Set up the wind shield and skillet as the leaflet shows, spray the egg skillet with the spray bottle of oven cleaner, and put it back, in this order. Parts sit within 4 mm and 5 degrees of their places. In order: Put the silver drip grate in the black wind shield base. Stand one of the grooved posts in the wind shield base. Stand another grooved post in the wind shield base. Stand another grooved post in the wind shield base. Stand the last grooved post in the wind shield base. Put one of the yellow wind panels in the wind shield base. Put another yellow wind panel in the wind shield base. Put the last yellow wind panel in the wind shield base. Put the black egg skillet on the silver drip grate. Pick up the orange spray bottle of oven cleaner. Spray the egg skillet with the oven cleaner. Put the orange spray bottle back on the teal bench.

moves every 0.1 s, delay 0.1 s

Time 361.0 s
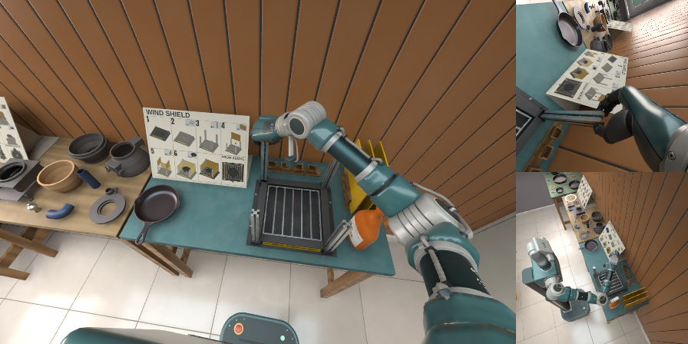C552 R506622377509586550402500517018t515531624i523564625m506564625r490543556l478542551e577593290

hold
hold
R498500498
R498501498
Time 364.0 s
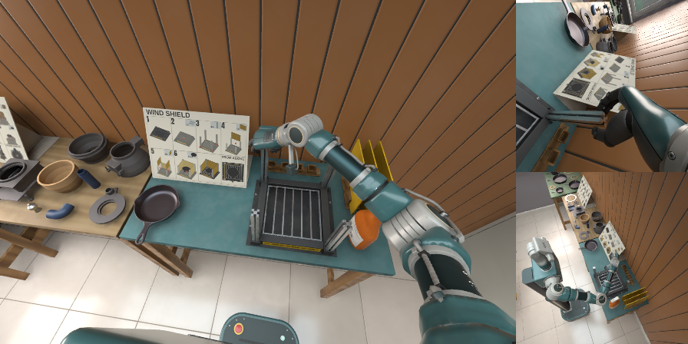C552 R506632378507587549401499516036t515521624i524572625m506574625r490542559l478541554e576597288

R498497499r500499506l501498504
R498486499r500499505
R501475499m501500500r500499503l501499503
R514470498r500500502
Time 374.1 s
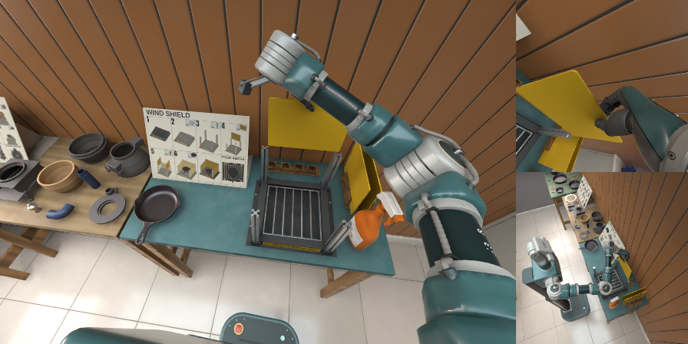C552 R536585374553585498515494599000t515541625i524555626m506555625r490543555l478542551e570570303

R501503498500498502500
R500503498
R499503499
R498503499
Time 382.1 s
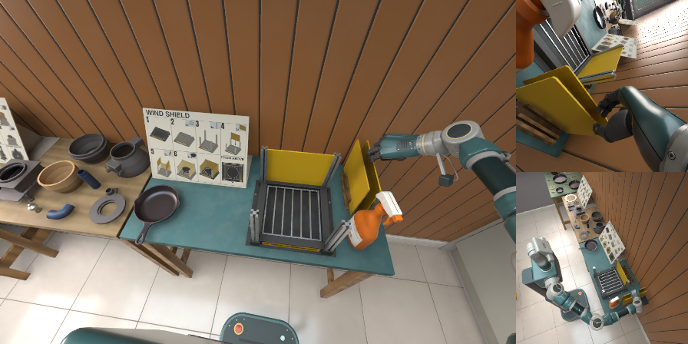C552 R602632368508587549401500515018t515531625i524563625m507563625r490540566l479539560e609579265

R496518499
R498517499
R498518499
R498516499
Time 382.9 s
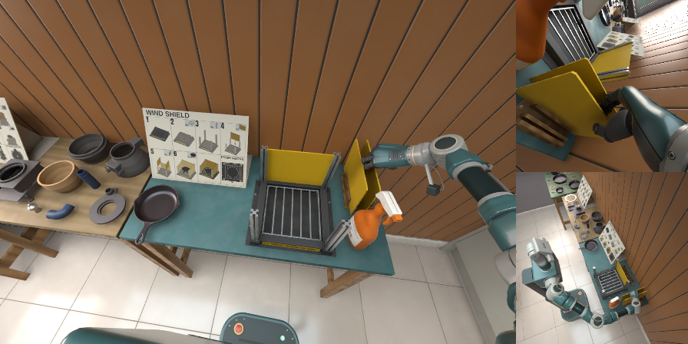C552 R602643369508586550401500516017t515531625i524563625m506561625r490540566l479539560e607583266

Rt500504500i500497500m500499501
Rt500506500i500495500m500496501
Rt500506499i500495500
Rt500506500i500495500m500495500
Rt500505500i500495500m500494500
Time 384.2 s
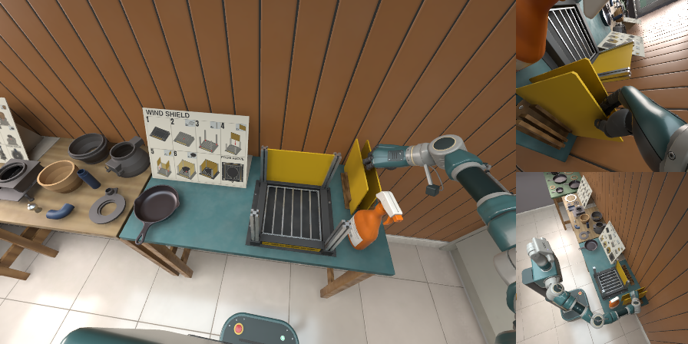C552 R602644369508586550401501515000t515540624i524554625m507554626r490540563l479539557e607583266

Rr500500497l500500498
Rr500500497l500500498
R499496499
R499484499r500501497l500501498
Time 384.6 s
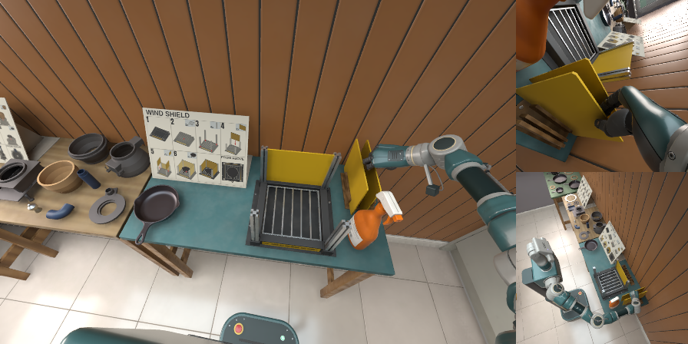C552 R602643368508586550401501515000t515540625i523554625m507554626r490540560l479540554e607583266

R498470499
R499455499
R498447498r500501498l500501498e510477498
R499442499
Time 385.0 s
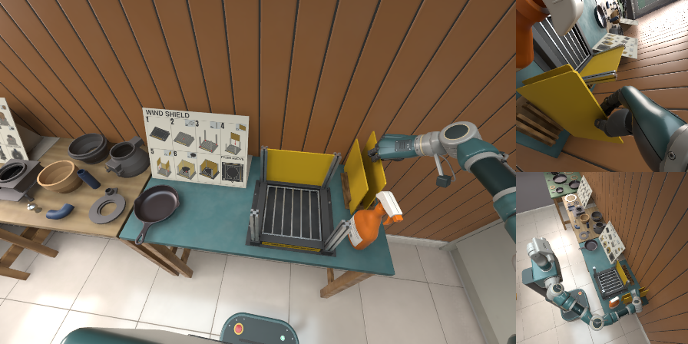C552 R601627368508586550401501515000t515540625i523554626m507554626r490541557l478541552e610576264

R498442499
R498442499i499493497r500502499
R498442499
R498442499e501479507
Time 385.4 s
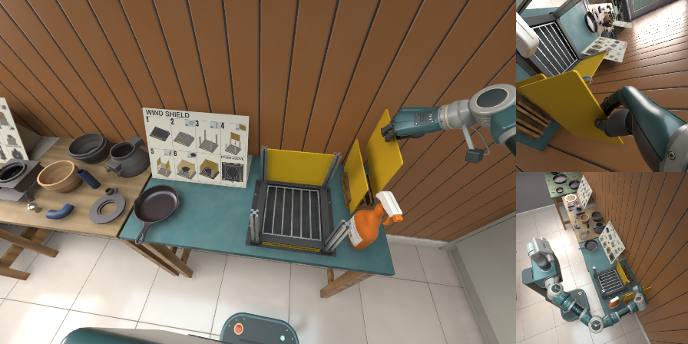C552 R601603368508586550401500515000t515540625i524554625m507554626r490543556l478541551e613567264

R496443499e500477508
R487449497e500481505
R475459494e501485502
R460476490
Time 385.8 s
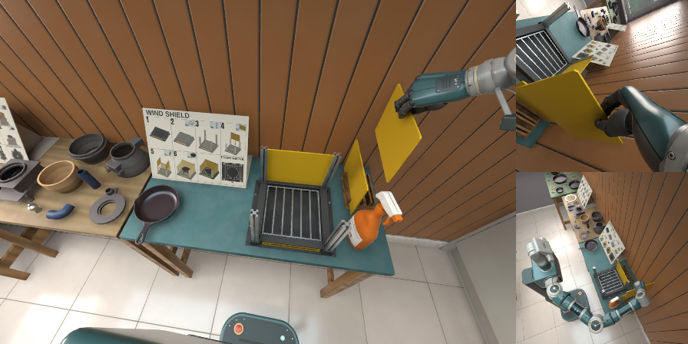C552 R598584368508586550401500515000t515540625i524554625m507554626r490543556l478541551e613560265

R449491487
R444499487500500501500
R443500487
R443500487500500502500
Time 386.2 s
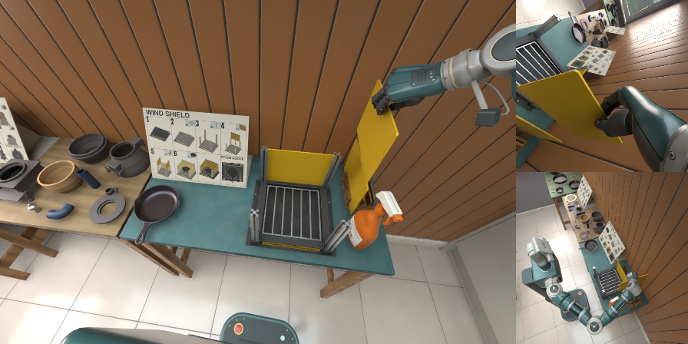C552 R575580363508586550401500516000t515540625i524554625m507554626r490543556l478541551e614559263

R443500487e498500504
R443499487e496499508
R443498487501499501500e495499510
R443499486501499502500e493500513
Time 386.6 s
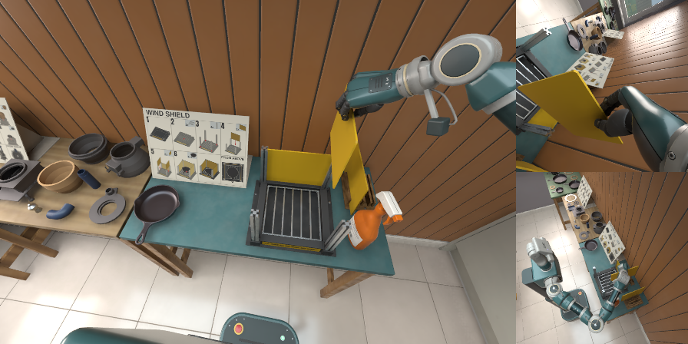C552 R551581358506586550401498515000t515540625i524554625m507554626r490543556l478541551e613559267

R443500486
R443500487500500501500
R443499487500500501500
R444499487
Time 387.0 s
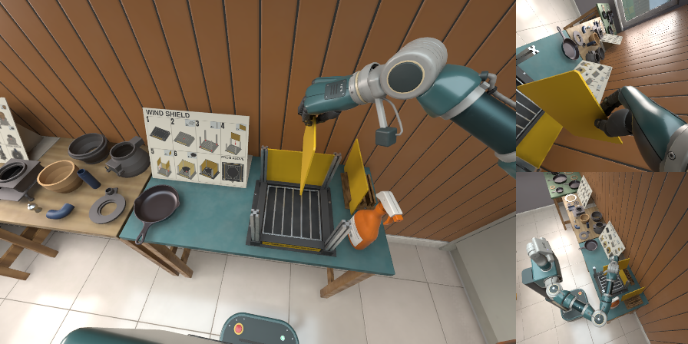C552 R528581353505586550401497515000t515540625i524554625m507554626r490543556l478541551e607559275

R444499487500500501500e480498526
R446499487500500502500e478497526
R450500488e478498524
R465504490
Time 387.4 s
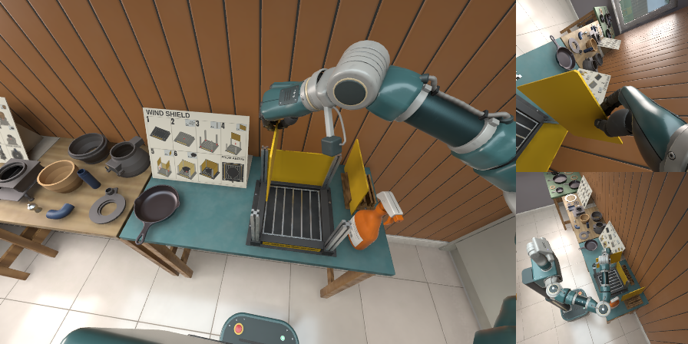C552 R506581348503587550401495515000t515540625i524554625m507554626r490543556l478541551e598558287

R480508494
R493510497
R498508498
R499505499i499494498m499491496
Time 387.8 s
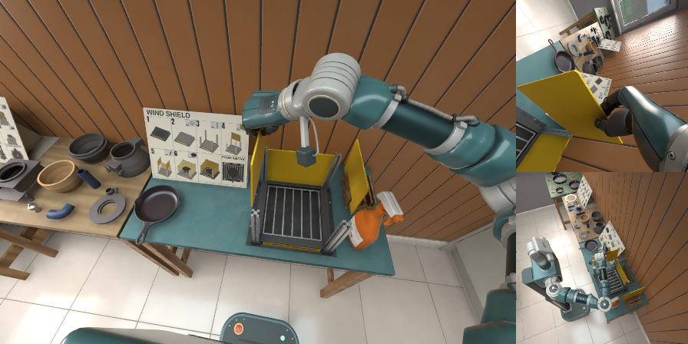C552 R501584347503587550401495515000t515540625i524554625m507554626r490543556l478541551e596560289

hold
hold
hold
R499501499501497499500
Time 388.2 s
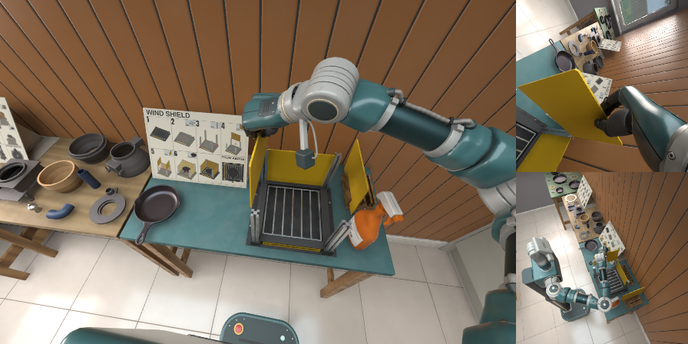C552 R501585347503587550401495515000t515540625i524555625m507554626r490543556l478541551e596560289

R499502499501494498500
R499504499501495498500
R499504499500497498500
R498505499500499499500
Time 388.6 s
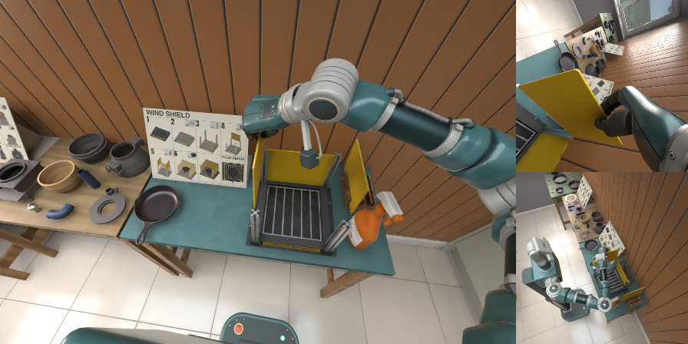C552 R501587347502586551400497509000t515540625i524555626m507554626r490543556l478541551e596561289

R498504499
hold
hold
R499500499
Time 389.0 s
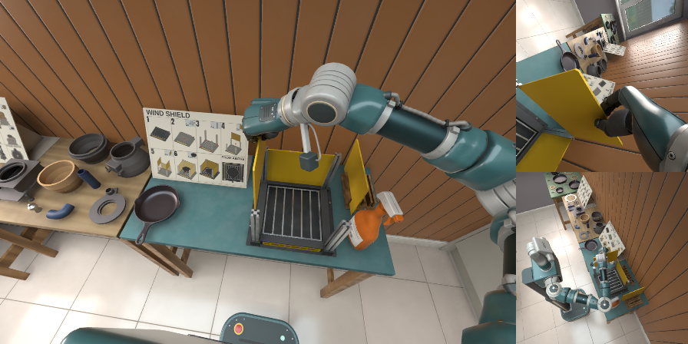C552 R501588347502586551400497509000t515540625i524555625m507554626r490543556l478541551e596561289

hold
hold
hold
hold
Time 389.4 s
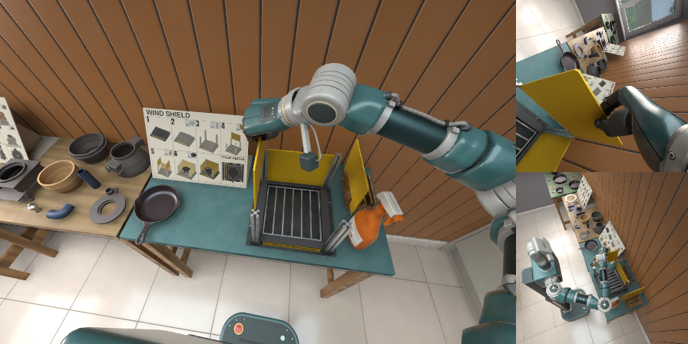C552 R501588347502586551400497509000t515540625i524555626m507554626r490543556l478541551e596561289

R498500499
hold
hold
hold
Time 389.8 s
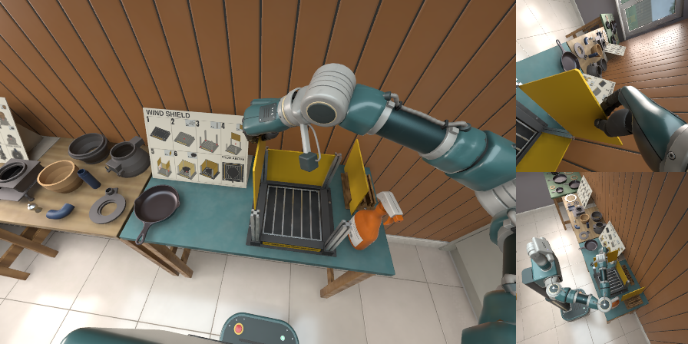C552 R501588347502586551400497509000t515540625i524555626m507554626r490543556l478541551e596561289

R499495498
R500492498499499500500
R500495498
R499501499
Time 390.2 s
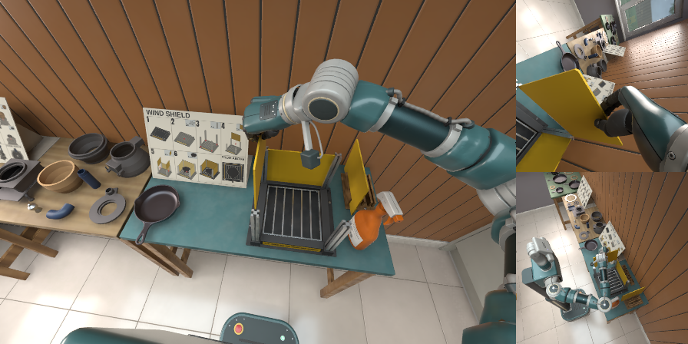C552 R501587347502586550400497508000t515540625i524555625m507554626r490543556l478541551e596560289

hold
hold
hold
R499501499
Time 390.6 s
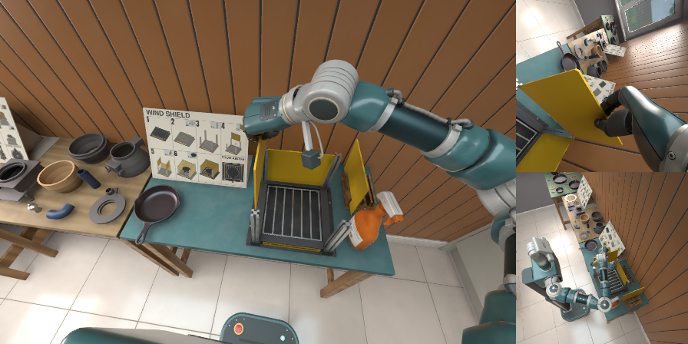C552 R501587347502587550400497508000t515540625i524555626m507554626r490543556l478541551e596561289

R499503499
R499505499
R498507499
R498509499501500500500
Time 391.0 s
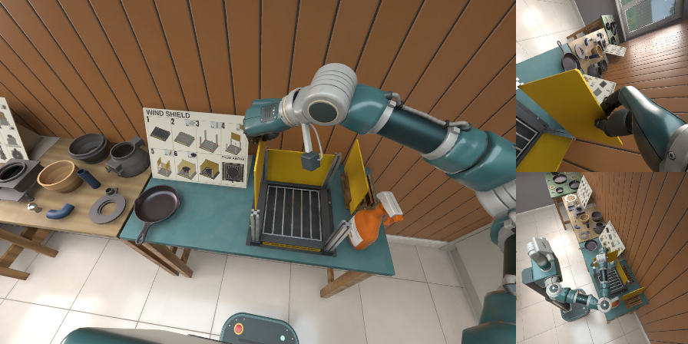C552 R501589347502586550400497508000t515540625i524555626m507554626r490543556l478541551e596562288

R499509498
R499506498
hold
hold
